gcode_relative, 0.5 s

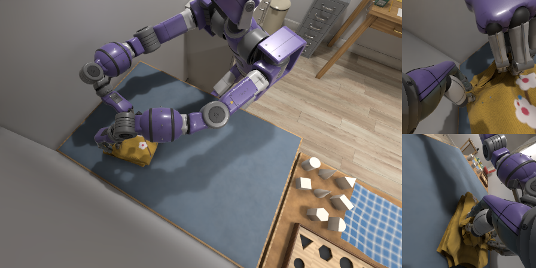R 650 -41 72, 24 24 -94, -46 88 11, 2, tips 13 45 122, 22 60 126, 4 64 124, -13 56 122. L 752 30 72, 20 11 -97, -62 78 -4, 2, tips 15 -31 124, 21 -48 125, 4 -48 126, -13 -47 122. Base. Camera 636 436 785, -27 -30 -92, -80 60 3

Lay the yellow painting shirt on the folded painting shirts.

T1 G91 G1 X1.8 Y-3.8 Z-2.7 A0.1 B0.0 C0.5 S0.0
T2 G91 G1 X0.9 Y-2.1 Z-2.0 A0.0 B0.1 C0.5 S0.0
